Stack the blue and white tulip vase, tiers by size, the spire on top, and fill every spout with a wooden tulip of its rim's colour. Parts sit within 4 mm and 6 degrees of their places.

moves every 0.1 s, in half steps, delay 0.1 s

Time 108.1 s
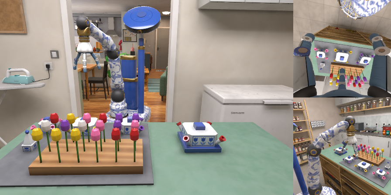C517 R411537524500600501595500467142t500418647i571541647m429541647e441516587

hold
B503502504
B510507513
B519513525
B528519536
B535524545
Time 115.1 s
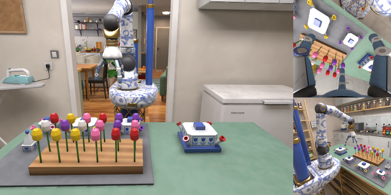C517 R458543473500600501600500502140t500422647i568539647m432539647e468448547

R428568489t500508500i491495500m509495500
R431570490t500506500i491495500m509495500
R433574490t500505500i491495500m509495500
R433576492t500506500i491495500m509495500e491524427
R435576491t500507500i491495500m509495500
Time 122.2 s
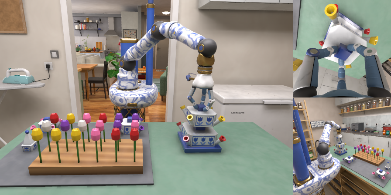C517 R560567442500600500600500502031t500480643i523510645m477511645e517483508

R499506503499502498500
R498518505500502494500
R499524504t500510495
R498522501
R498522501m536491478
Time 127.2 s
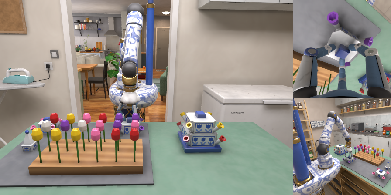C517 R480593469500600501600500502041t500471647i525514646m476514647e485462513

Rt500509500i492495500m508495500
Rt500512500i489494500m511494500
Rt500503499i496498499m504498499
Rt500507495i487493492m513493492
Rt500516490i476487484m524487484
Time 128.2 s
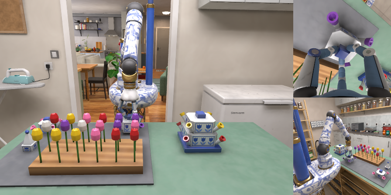C517 R480589469500600500600500502027t500480645i520510645m480510646e484460515

R551452482i469484479
R570444475
R577440473m531484479
R577438473
R575434473
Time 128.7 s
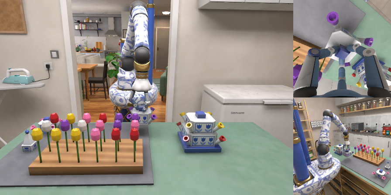C517 R496575463499600500600501502027t500481644i520510645m480510645e488457522

R574432474e523500511
R570430475
R570428475
R571436473
R579448472
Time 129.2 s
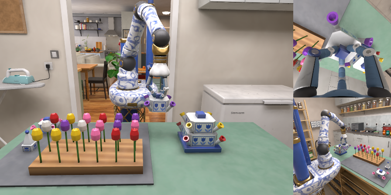C517 R516556455499600500600501502027t500481644i520510645m480510645e493457525

R588466473
R594482473
R596492473
R598500472t500520489i469485479m531485479
R596506473
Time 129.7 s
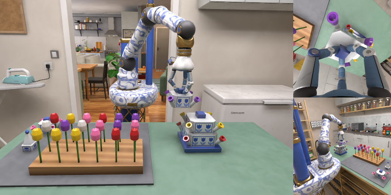C517 R541550448499600501600501502027t500481644i520510645m480510645e504465519

R591508475e554564466
R569510480
R545512489
R520506495
R506500498
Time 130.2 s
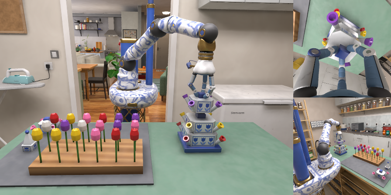C517 R560553442499600501600501502027t500481644i520511645m481511645e516480510

hold
hold
R500508500499502498500
R500518500
R500524500499500498500
R499524498
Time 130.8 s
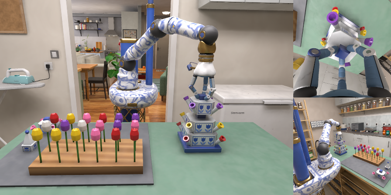C517 R560555442500600500600500501027t500481644i520511645m481510645e516481510

R498522501
R498520501i468486479m532486479
R500512500
hold
hold
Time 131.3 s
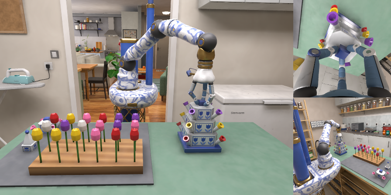C517 R560562442501600500600499501027t500481644i520511645m481511645e517482509

hold
R498500501t500510495i482492491m518492491
Rt500501500i499500500m501500500
Rt500499500i501500500m499500500
R500502500t500498500i501500500m499500500
Rt500498500i501501500m499501500
R500498500t500498500i501501500m499501500
R500482500t500493501i505504500m495504500
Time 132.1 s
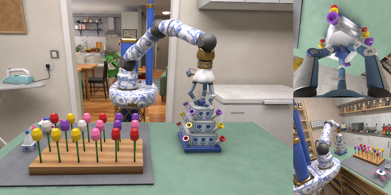C517 R560562442501600500600499501032t500478645i522511646m478512646e517482509

R498466501t500493501i505504500m494504500
R492464501t500494501m496503500
R481472500t500496501i501501501
R453480499
R425484499
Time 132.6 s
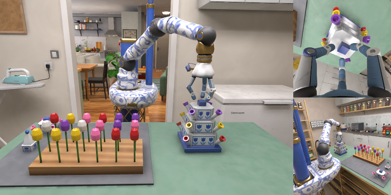C517 R558555442501600500600499501046t500470646i527516646m473516646e515479510

R404486500
R396490500t500502500i498499500m501499500
R392494502i496498499m503498500e457462517
R392496502t500508498i489494496m510494497e461468516
R394500501t500501500i498499500m501500500
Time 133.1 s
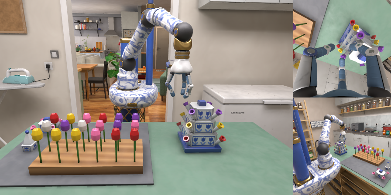C517 R533552442502600500600498501043t500470646i526515647m474515646e503467515

R392502502t500499501i502502501
R393506504501500504500i505503502m496502502
R394512505
R396520507
R398524510
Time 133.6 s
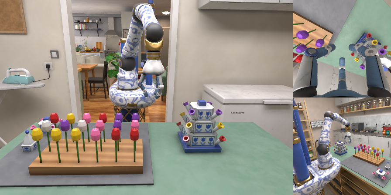C517 R504553443500600500600500502041t500471647i524514647m475514647e491460518

R401530514
R402534517
R402536522e478496497
R402536522
R404534521
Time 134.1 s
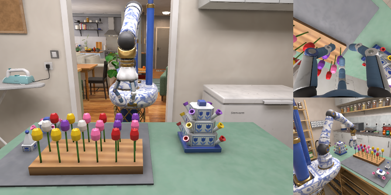C517 R476562448501600500600499502042t500471647i525514647m475514647e482458518

R402532522
R400530522
R399526521
R398524519
R397522519
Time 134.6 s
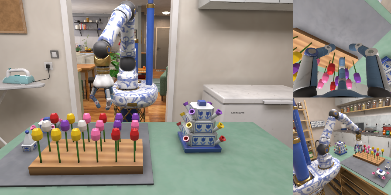C517 R449571454501600501600499502042t500471647i525514647m475514647e472459515

R397520519
R397518519
R396518517e459518479
R395516516
R396516517
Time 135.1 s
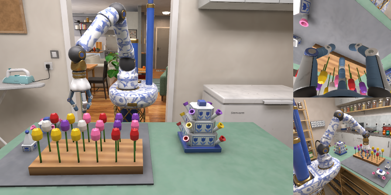C517 R421576459501600501600499502042t500471647i525514647m475514647e460463509

R396516517
R395514516
R397514515
R397514515e444536486
R403514513e447538487
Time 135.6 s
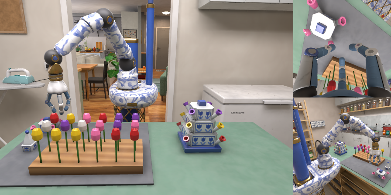C517 R392581464501600501600499502042t500471647i525514647m475514647e443471505

R425514509
R450512507
R475508502
R494502500
hold
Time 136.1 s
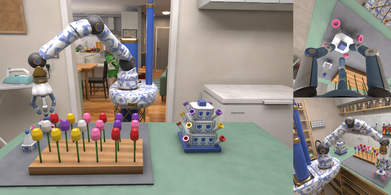C517 R375584466501600501600499502042t500471647i525514647m475514647e433478503

hold
hold
hold
R500516500t500503499i498499499m503499499
R499534498t500506498i493496498m507496498
R499542498t500502499i498499499m502499499
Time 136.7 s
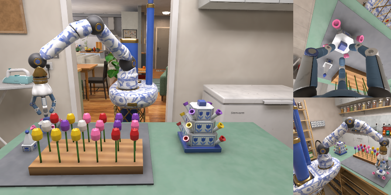C517 R375586466500600500600500502041t500472647i525514646m475514647e433479503

R499538498t500505499i494496498m506497498
R503524501t500498501i502501501m498501501
R502506499499498503500
hold
R500498500500500500500t500502501i499500501m501499501
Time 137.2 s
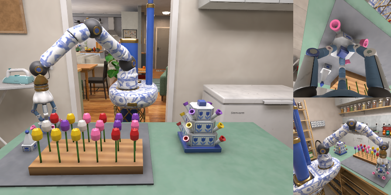C517 R375593466500600500600500502034t500475646i521512646m478512646e431482501

Rt500508500i493496500m507496500
Rt500512500i490494500m510494500
Rt500503499i497498499m504498499
Rt500508495i488493493m512493493
Rt500517489i476487483m524487483
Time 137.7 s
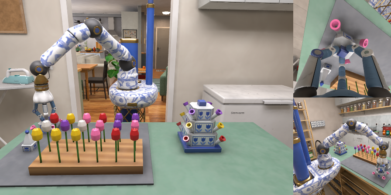C517 R375593466500600500600500502024t500482647i519510648m482510648e431482501

R500498500t500523485i468483476m531483476
R500482500t500521487i469484478m530485478
R502466499t500520488
R515466499
R531472498
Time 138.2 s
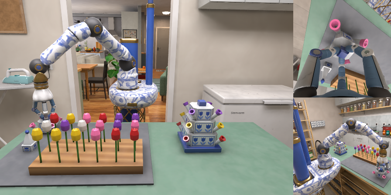C517 R375590466500600500600500502019t500485644i517508645m484508645e432480502

R557470493e544468506
R583468490e560460507
R598468489e564458514
R600468490e564460518
R602468490e562462521
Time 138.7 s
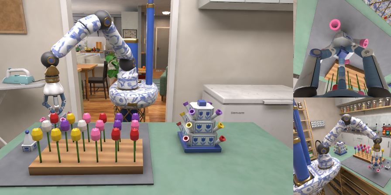C517 R392582464499600500600501502019t500485644i517508645m484508645e444471505

R604468487
R602466488
R600466488
R602466490
R602464488
